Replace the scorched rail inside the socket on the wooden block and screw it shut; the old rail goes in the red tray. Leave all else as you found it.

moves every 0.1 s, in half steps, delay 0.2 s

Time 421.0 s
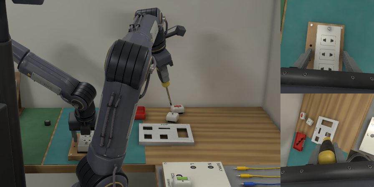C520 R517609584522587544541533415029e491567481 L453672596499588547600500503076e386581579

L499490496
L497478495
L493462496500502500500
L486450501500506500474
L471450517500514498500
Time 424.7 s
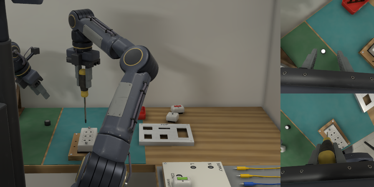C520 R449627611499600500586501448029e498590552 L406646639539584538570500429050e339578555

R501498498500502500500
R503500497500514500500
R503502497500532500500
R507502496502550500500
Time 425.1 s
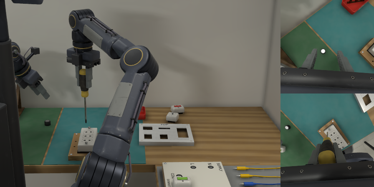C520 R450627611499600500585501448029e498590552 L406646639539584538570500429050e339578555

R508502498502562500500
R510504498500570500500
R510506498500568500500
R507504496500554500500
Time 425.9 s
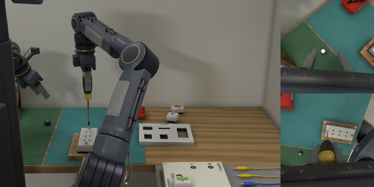C520 R452629611500600500524500403029e497586548 L406646639539584538570500429050e339578555

R501508498500574500500e497496495
R501502498502592500500e492494494
R501500498502594500500
R501500498500594500500
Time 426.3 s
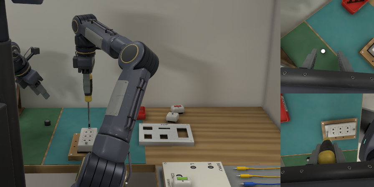C520 R452631611500600500492500400029e497585547 L406646639539584538570500429050e339578555

R501500498500594500500
R501500498500594500500
R501500498500596500500
R501500498500594500500
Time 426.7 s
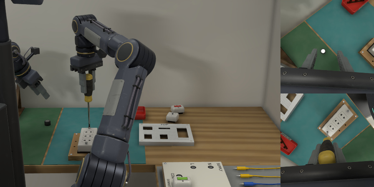C520 R452631611500600500429500430029e494583545 L406646639539584538570500429050e339578555

R500500498501596498500
R500500498501596498500e491494496
R501500498500594500500
R503502497500596502500
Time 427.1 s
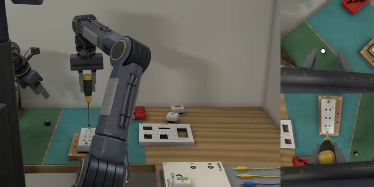C520 R452631611501600500400501495029e491580543 L406646639539584538570500429050e339578555

R501502498502594500500
R500502498502592500500
R501502498500594500500
R501502498500594500500
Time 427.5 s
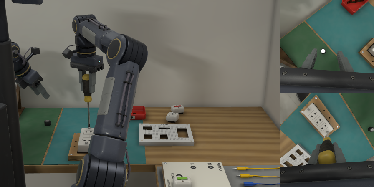C520 R452632610500600500421501561029e489578541 L406646639539584538570500429050e339578555

R501502498500594500500
R501502498500596500500
R500502498501594498500
R500502498501596498500
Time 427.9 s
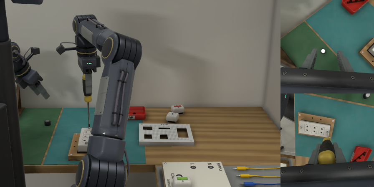C520 R452632611500600499481501598029e485576539 L406646639539584538570500429050e339578555

R501502498502588500500
R501502498502554500500e500500498
R501502498500518500500
hold
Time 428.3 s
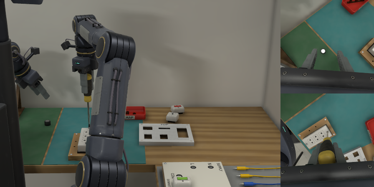C520 R452632611500600499549501587029e481575538 L406646639539584538570500429050e339578555

hold
R501492498
R501486498502492500500
R501488498502450500500
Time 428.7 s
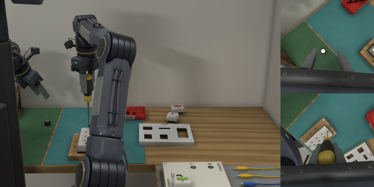C520 R452632611500600499556501583029e482575538 L406646639539584538570500429050e339578555

R501494496500406500500
R501498498498386500500
R500498498500382500500
R501498498500382500500
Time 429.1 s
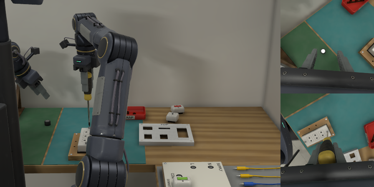C520 R452630610500600500523500597029e483576538 L406646639539584538570500429050e339578555

R501498498500384500500
R501498498500384500500
R501498498500382500500
R501500498500384500500e520514516
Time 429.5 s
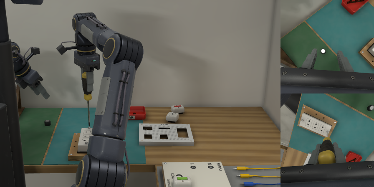C520 R452630611500600500439500579029e487577540 L406646639539584538570500429050e339578555

R501500498500382500500
R501498498500382498500
R500498498500382498500
R500498498500382500500
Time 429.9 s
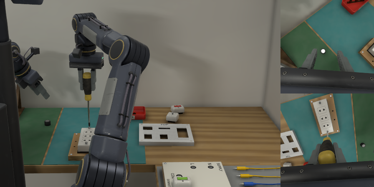C520 R453630611500600500400500503029e491580543 L406646639539584538570500429050e339578555

R501498498500382500500
R501498496500384500500e518518516
R501498498500382500500
R501498498500380500500
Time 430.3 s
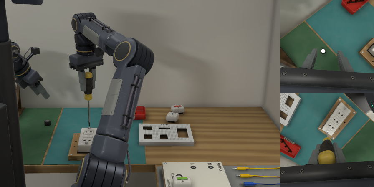C520 R452630611501600500435501424029e494582545 L406646639539584538570500429050e339578555

R500498498500384500500
R501500498500384500500
R501500498500382500500
R500498498500382500500e513522519
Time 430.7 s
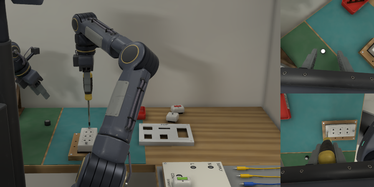C520 R452630611500600501518501402029e497586548 L406646639539584538570500429050e339578555

R499498496500390500500
R501506498500430500500
R501512498500484500500
R501510498500538500500
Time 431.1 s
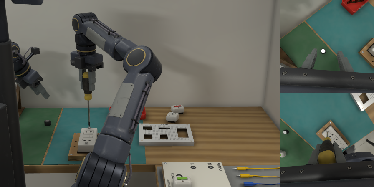C520 R452630611499600500587501450029e500590551 L406646639539584538570500429050e339578555

R501504498502578500500
R501502498502596500500
R501502498500602500500e490488492
R500502500500600500500
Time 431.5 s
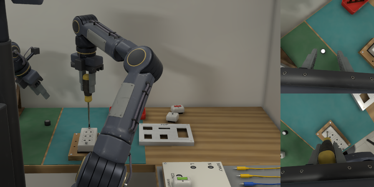C520 R452632610499600500575501434029e500589550 L406646639539584538570500429050e339578555

R501502498500598500500
R501502498500600500500
R501502498500600500500
R500502498500602498500e488490495
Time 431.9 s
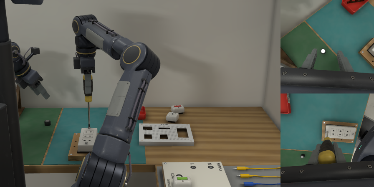C520 R452632611500600500510500400029e498586547 L406646639539584538570500429050e339578555

R500502498500600498500
R501502498500602500500
R501502498502602500500
R501502498502602500500
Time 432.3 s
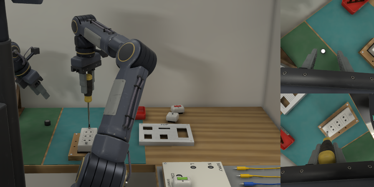C520 R452632611501600500440500420029e495583546 L406646639539584538570500429050e339578555

R501502498500600500500
R502502500500602500500
R501502498500602500500
R501502498502602500500e488496495
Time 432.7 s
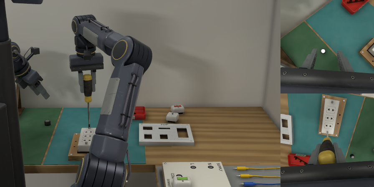C520 R452632610501600500401501483029e492580543 L406646639539584538570500429050e339578555

R501502498502600500500
R501502498500600500500
R501502498500600500500
R501502498500602500500
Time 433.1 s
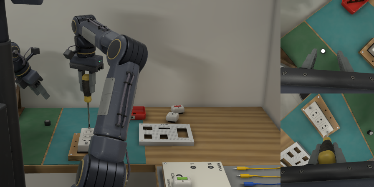C520 R452632610500600500417501555029e489579541 L406646639539584538570500429050e339578555

R501502498500600500500
R500502498500602500500
R500502498501600498500
R501502498502600500500
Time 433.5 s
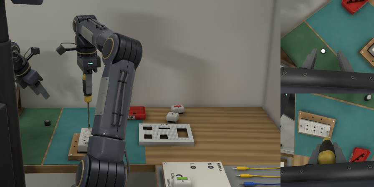C520 R452632611500600499477501597029e485577540 L406646639539584538570500429050e339578555

R501502498500596500500
R501502498500560500500
hold
R501502498500504500500
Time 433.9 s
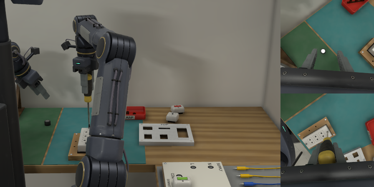C520 R452632611499600499548501588029e481575538 L406646639539584538570500429050e339578555

R501502498500502500500
hold
R501500498
R501492498
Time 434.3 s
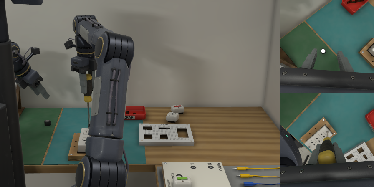C520 R452632611500600499556501583029e481575538 L406646639539584538570500429050e339578555

R501486498502492500500
R501486498502450500500e514504507
R501494496500406500500
R501500498498388500500
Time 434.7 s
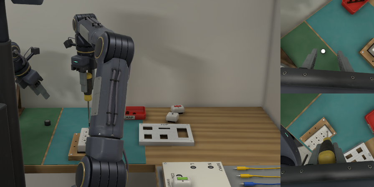C520 R452630611500600500549500587029e481575537 L406646639539584538570500429050e339578555

R500498498500384500500
R501498498500384500500
R501498498500384500500
R501500498500382500500
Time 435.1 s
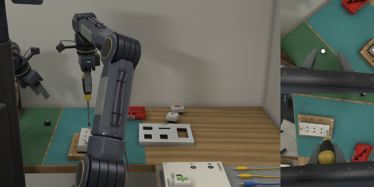C520 R452630611500600500469500595029e485577539 L406646639539584538570500429050e339578555

R501498498500384500500
R501498498500384498500e520514516
R501498498500382500500
R501500498500380500500
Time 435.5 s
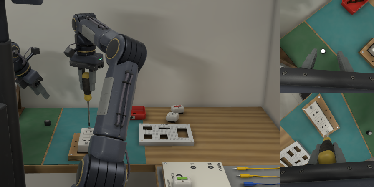C520 R452630611500600500407501536029e488578541 L406646639539584538570500429050e339578555

R501498498500382500500
R500498498500380498500
R501498498500382498500
R501498498500386500500
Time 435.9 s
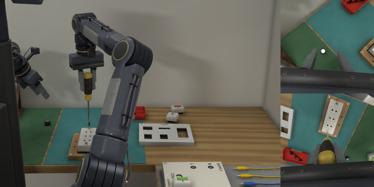C520 R453630611501600500414501449029e493581544 L406646639539584538570500429050e339578555

R501498498500382500500e520520516
R500500498500382500500
R500500498500382500500
R501498496500384500500
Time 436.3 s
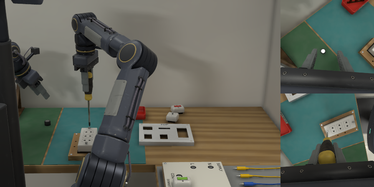C520 R452630611500600501485501401029e496584546 L406646639539584538570500429050e339578555

R501498496500384500500
R501498498500382500500
R502500500500388500500e511522520
R501506498500430500500
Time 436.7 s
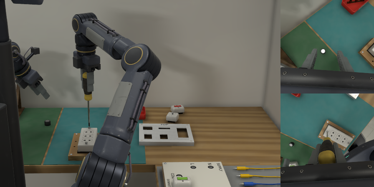C520 R452630611500600501567501425029e499587549 L406646639539584538570500429050e339578555

R500512498500484500500
R499508496500538500500
R501504498502580500500
R501502498502596500500
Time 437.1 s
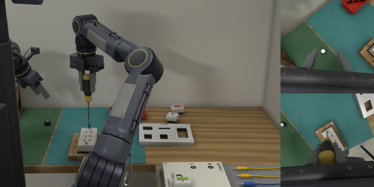C520 R452632611500600500589500454029e501590551 L406646639539584538570500429050e339578555

R502502500500598500500
R502502500500602500500e490490494
R501502498500600500500
R501502498502602500500
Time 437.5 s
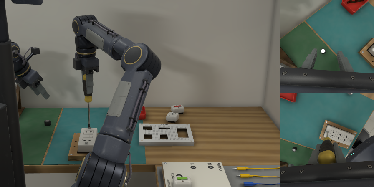C520 R452632611500600500537500407029e499587548 L406646639539584538570500429050e339578555

R500502498500600498500
R501502498500600500500
R501502498500600500500
R501502498500598500500
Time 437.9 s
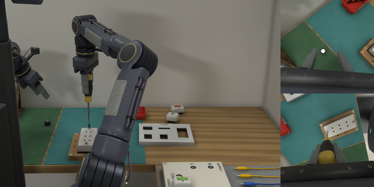C520 R452632611500600500463500407029e496584546 L406646639539584538570500429050e339578555

R501502498500598500500e488492495
R501502498500602500500
R501502498500602500500
R500502498500600500500
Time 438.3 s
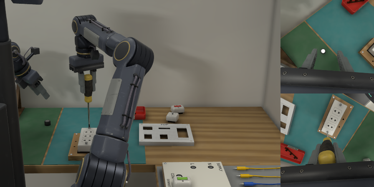C520 R452632610500600500410500457029e493581544 L406646639539584538570500429050e339578555

R500502498500600500500
R501502498500600500500
R501502498502600500500
R501502498502600500500e488494495
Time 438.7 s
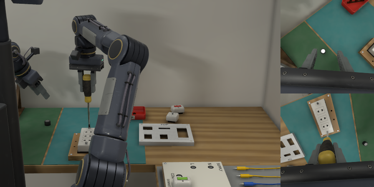C520 R452632611500600500405500530029e490579542 L406646639539584538570500429050e339578555

R501502498500602500500
R502502500500598500500
R500502498500600500500
R501502498502602500500
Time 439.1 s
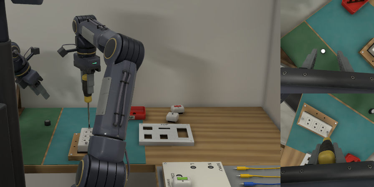C520 R452632610500600499450500587029e487578540 L406646639539584538570500429050e339578555

R501502498502602500500
R501502498500600500500
R500502498500594500500
R500502498500560500500
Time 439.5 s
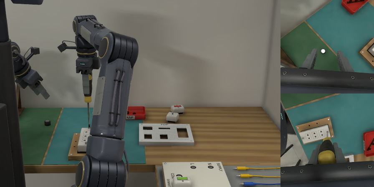C520 R452632610499600500523500597029e483576538 L406646639539584538570500429050e339578555

R501502498500522500500
R501502498
hold
R501500498
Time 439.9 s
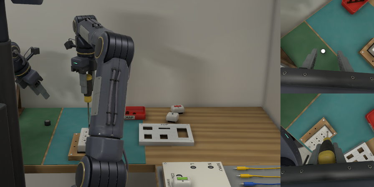C520 R452632611499600500556501583029e481575537 L406646639539584538570500429050e339578555

R501492498
R501486498500492500500
R501486496502450500500e512504507
R500494498502406500500
R501498498500388500500
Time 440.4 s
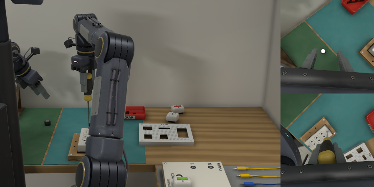C520 R452630611500600499550501587029e481575537 L406646639539584538570500429050e339578555

R501500498498384500500
R501498498500380500500
R501498498500384500500
R501498498500382500500
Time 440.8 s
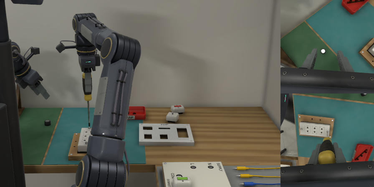C520 R452630611500600499469501595029e485577539 L406646639539584538570500429050e339578555

R501498498500382500500
R501498498500382500500e522514515
R501500498500382500500
R501500498500382500500
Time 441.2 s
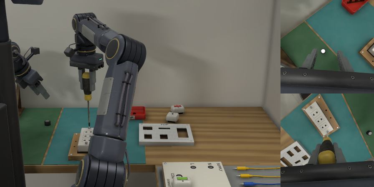C520 R452630610500600500407500536029e488578541 L406646639539584538570500429050e339578555

R499498496500380500500
R500498498500384500500
R501498498500382500500
R501498498500384500500
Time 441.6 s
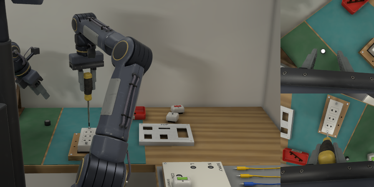C520 R452630610500600500414500449029e492581544 L406646639539584538570500429050e339578555

R501498498502384500500e518518516
R501500498500384500500
R501500498500380500500
R500498498500380500500
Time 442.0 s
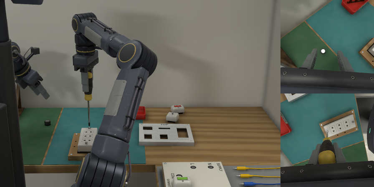C520 R452630611500600501484501401029e496584546 L406646639539584538570500429050e339578555

R499498496500384500500
R500498498500386500500e515520517
R501500498502392500500
R501508498500430500500
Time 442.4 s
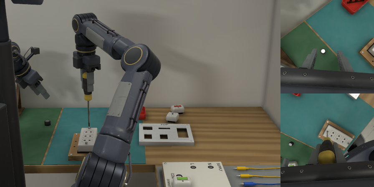C520 R452630611500600500567500426029e499588549 L406646639539584538570500429050e339578555

R501512498500482500500
R501508498500538500500
R501504498500580500500
R501502498500596500500
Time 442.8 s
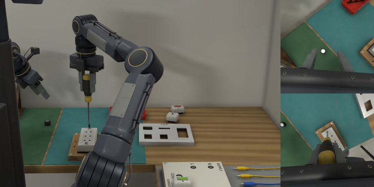C520 R452632611500600500589501454029e501590551 L406646639539584538570500429050e339578555

R501502498500602500500e489490490
R500502498500600500500
R500502498500602500500
R500502498500598500500
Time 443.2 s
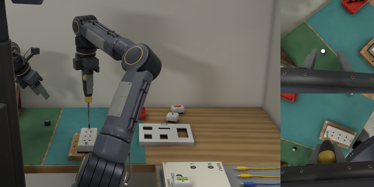C520 R452632610500600500537500407029e499587549 L406646639539584538570500429050e339578555

R501502498500600500500
R501502498500600500500
R501502498500602500500e490490494
R500502498500600500500
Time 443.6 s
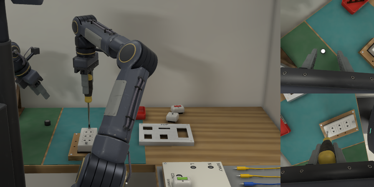C520 R452632610500600500464500407029e496584546 L406646639539584538570500429050e339578555

R501502498500600500500
R501502498500600500500
R501502498500602500500
R500502498500602500500
